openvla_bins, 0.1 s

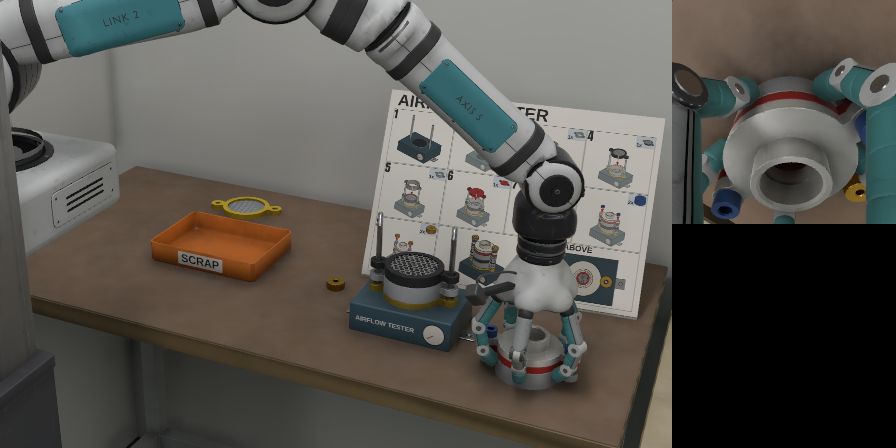R 251 176 1258, -3 91 40, 41 -36 84, 81, tips 0 -40 146, 42 -14 146, 31 43 146, -31 43 146, -42 -13 147. Camera 690, 2 -91 -40

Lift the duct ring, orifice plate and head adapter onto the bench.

128 128 128 128 128 128 132 128 128 128 128 128 128 128 129 127 128 128 128 127 129 128
